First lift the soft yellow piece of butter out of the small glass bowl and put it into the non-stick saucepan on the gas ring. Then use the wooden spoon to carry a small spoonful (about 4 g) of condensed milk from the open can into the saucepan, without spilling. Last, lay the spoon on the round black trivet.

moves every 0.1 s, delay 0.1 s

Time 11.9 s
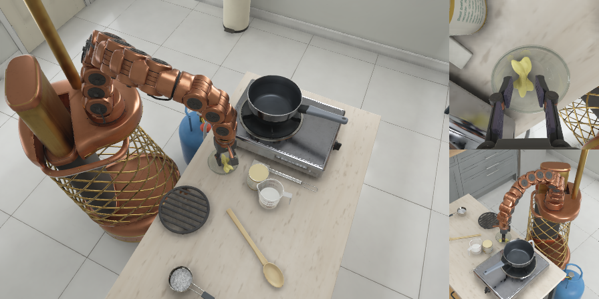C558 R499762405501600496407499464037e448668419

R496508498
R496506498
R497504499
R498502499
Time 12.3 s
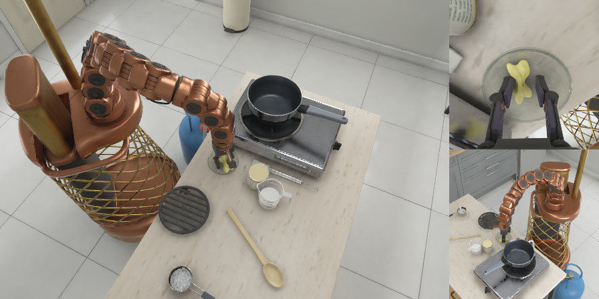C558 R498766405502600495407500464037e448671418

hold
hold
R500500500500499500492
hold
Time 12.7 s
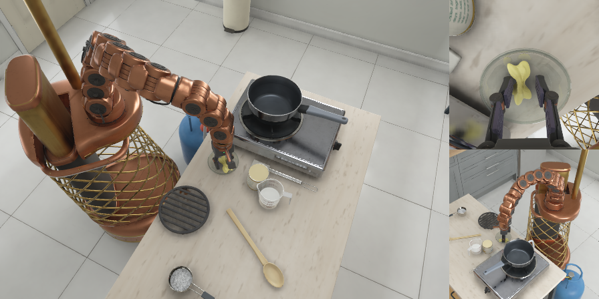C558 R497766404502600495407500464037e447671417

R500501500500500500500
hold
R500500500500500500490
hold
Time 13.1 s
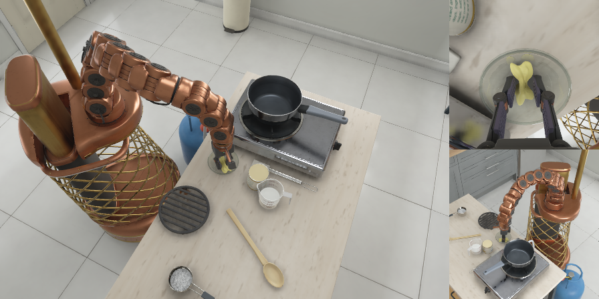C558 R498766404502600495407500464028e447671417

hold
hold
R500500500500500500492
hold
